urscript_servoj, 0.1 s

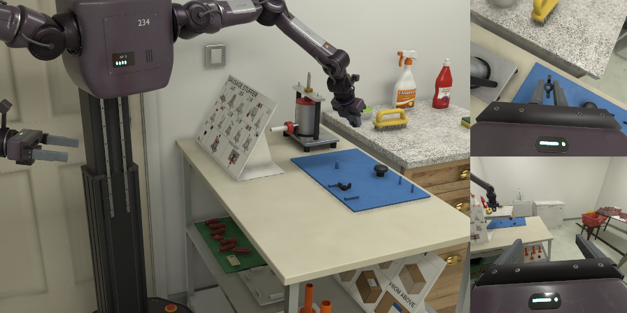R joints -14 118 -63 124 63 41 -113, 340 -282 336, 54 83 -14, 84 -53 12, 110. L joints 22 95 -64 70 -46 -17 -8, 250 802 153, -9 57 -82, 99 16 1, 18. Torso joints 909. Base. Camera 1532 -673 821, -74 54 -39, 59 81 0
servoj([-0.2494, 2.0598, -1.0912, 2.1668, 1.1016, 0.7120, -1.9675]) # right
rq_move(0) # right
servoj([0.3872, 1.6598, -1.1170, 1.2287, -0.8038, -0.2980, -0.1319]) # left
rq_move(213) # left
set_torso([0.909])
set_base([0.000, 0.000, 0.0000])

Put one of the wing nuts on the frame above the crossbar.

servoj([-0.2494, 2.0606, -1.0921, 2.1671, 1.1025, 0.7122, -1.9677]) # right
servoj([0.4339, 1.7751, -1.1573, 1.3232, -0.9277, -0.2558, 0.0342]) # left
rq_move(232) # left
set_base([0.000, 0.000, 0.0002])
